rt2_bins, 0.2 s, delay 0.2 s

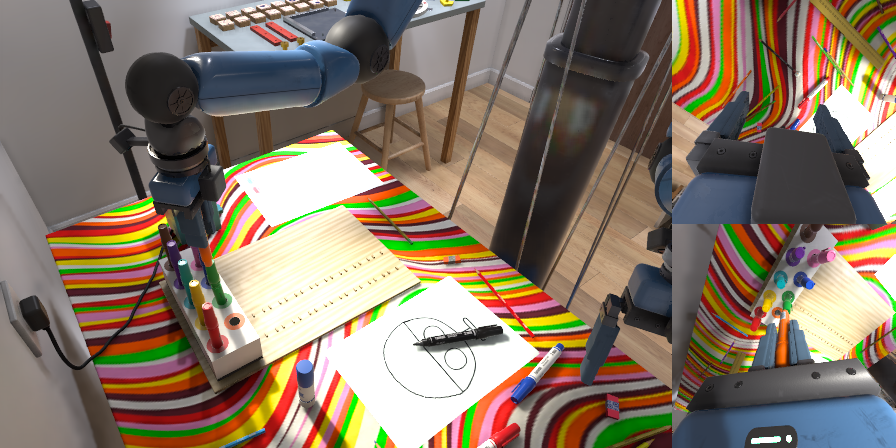R 643 -263 239, -2 -3 -100, -88 -47 4, 17. L 502 283 249, 34 9 -94, 26 -97 0, 94. Base. Camera 905 205 711, -57 -47 -67, -64 77 0

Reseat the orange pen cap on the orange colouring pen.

0 128 128 128 128 128 128 254 128 128 128 128 128 128 0 128 128 128
